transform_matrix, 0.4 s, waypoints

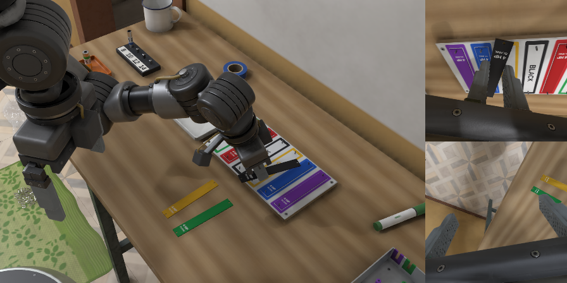R 457 8 274, 0 0 -100, 0 100 0, 110. L 667 267 58, 29 19 -94, -55 83 0, 19. Camera 734 -327 746, -18 67 -72, 97 26 0
right matrix: -1.000 0.001 -0.001 0.457 0.001 1.000 -0.001 0.008 0.001 -0.001 -1.000 0.274; gripper: 0.110
left matrix: -0.781 -0.552 0.290 0.667 -0.519 0.834 0.189 0.267 -0.346 -0.003 -0.938 0.058; gripper: 0.019

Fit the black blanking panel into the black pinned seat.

right matrix: -1.000 0.001 0.000 0.457 0.001 1.000 -0.001 0.008 0.000 -0.001 -1.000 0.274
left matrix: -0.614 -0.756 0.228 0.651 -0.710 0.655 0.260 0.318 -0.346 -0.002 -0.938 0.048; gripper: 0.000
